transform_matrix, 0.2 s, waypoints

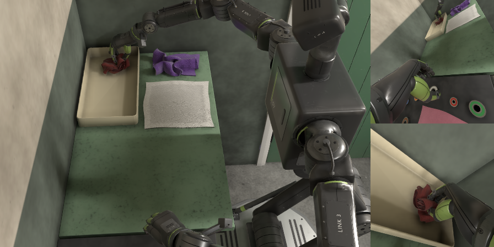R 606 -542 898, 17 -3 -98, 98 -9 18, 6, tips 14 37 123, 29 56 126, 5 59 128, -13 52 123, -28 85 110. L 427 298 982, 8 -15 -99, -50 85 -17, 46, tips 15 -17 124, 21 -77 126, 4 -78 125, -12 -78 122, -28 -80 110. Base. Camera 415 799 1959, -4 -67 -74, -100 6 0
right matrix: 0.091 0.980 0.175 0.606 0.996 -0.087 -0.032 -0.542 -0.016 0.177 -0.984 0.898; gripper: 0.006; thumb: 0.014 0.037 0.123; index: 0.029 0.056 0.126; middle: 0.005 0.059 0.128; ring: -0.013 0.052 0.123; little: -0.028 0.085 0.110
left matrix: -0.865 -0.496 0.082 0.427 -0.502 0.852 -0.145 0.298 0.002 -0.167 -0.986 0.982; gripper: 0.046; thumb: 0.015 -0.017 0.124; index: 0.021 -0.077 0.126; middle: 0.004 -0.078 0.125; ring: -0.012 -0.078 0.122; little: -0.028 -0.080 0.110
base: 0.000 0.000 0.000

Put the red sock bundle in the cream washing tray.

right matrix: 0.090 0.982 0.168 0.604 0.996 -0.086 -0.032 -0.542 -0.017 0.171 -0.985 0.898; gripper: 0.016; thumb: 0.015 0.025 0.124; index: 0.022 0.070 0.126; middle: 0.004 0.070 0.126; ring: -0.013 0.071 0.123; little: -0.029 0.081 0.110
left matrix: -0.865 -0.496 0.082 0.427 -0.502 0.852 -0.146 0.298 0.002 -0.168 -0.986 0.982; gripper: 0.033; thumb: 0.015 -0.022 0.123; index: 0.021 -0.074 0.125; middle: 0.004 -0.076 0.124; ring: -0.012 -0.075 0.122; little: -0.028 -0.076 0.109
